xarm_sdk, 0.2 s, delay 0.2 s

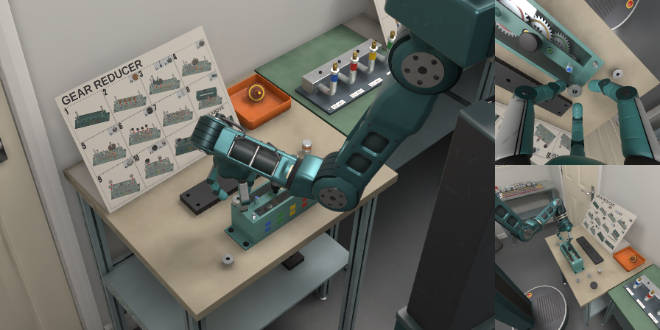R 404 151 107, 0 1 -100, -28 96 1, 42, tips 0 -29 152, 25 14 152, -26 15 152. Base. Camera -499 666 1243, 61 -36 -71, -53 -85 -1
arm.set_servo_cartesian([404.4, 150.7, 107.3, 179.6, 0.1, -163.8])
arm.set_gripper_position(240)
arm.move_thumb(0.0, -29.1, 152.2)
arm.move_index(25.0, 14.4, 152.5)
arm.move_middle(-25.5, 14.7, 152.2)
base.move(0.0, 0.0, 0.0)

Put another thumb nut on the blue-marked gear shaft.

arm.set_servo_cartesian([377.6, 176.0, 119.7, 180.0, 0.5, -148.3])
arm.set_gripper_position(153)
arm.move_thumb(0.0, -24.9, 151.2)
arm.move_index(19.9, 11.2, 151.3)
arm.move_middle(-21.7, 12.7, 151.0)
base.move(-0.1, 0.0, 0.0)
